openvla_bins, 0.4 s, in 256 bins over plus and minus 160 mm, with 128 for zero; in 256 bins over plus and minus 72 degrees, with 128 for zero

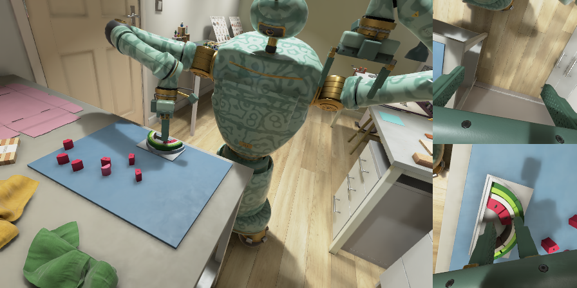R -168 -28 718, -12 93 34, 13 36 -92, 26. L 331 -144 559, -14 82 55, 93 30 -20, 110. Base. Camera 1218, 15 -82 -55

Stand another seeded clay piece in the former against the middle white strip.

120 133 96 129 156 146 61 128 128 128 128 128 128 255 128 128 128
